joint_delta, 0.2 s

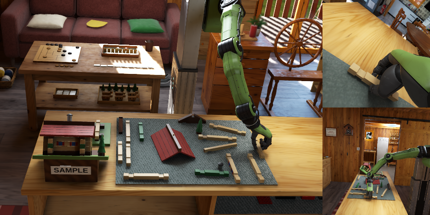R joints -54 70 49 42 69, 152 -666 28, -1 1 -100, 100 1 -1, 13, tips 15 33 124, 24 61 125, 6 61 125, -10 40 63. Torso joints 773. Base. Camera -496 -2124 1036, 11 87 -49, 99 -8 8

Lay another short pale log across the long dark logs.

R483523472571540487t501513496i499492498m500493497r500500498 B500500500
